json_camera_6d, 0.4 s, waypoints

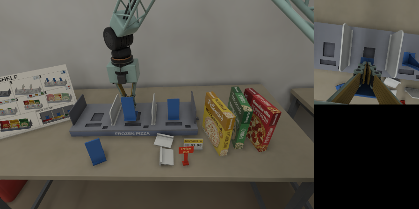R -128 25 883, 6 83 55, 100 -1 -9, 2. Base. Camera 625, -6 -82 -57
{"arm": {"position": [-0.128, 0.025, 0.883], "rotation": [0.065, -0.557, 0.828, 0.996, -0.010, -0.085], "gripper": 0.002}, "base": [0.000, 0.000, 0.000]}

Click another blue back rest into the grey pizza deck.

{"arm": {"position": [-0.118, 0.014, 0.929], "rotation": [0.055, -0.567, 0.822, 0.997, -0.013, -0.076], "gripper": 0.000}, "base": [0.000, 0.000, 0.000]}
